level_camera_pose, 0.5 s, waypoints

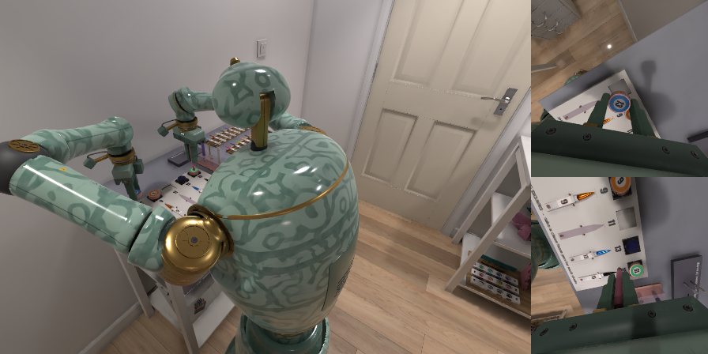R -246 509 800, 0 100 -1, -82 0 58, 11. L -399 544 645, 0 100 0, -22 0 97, 36. Base. Camera 625, 2 59 81, 100 -3 0
R439627450500600499418500558011 L400636411500600500478500597036 B500500500

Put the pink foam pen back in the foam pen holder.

R448629478500600499418501558000 L400636411500600500478500597022
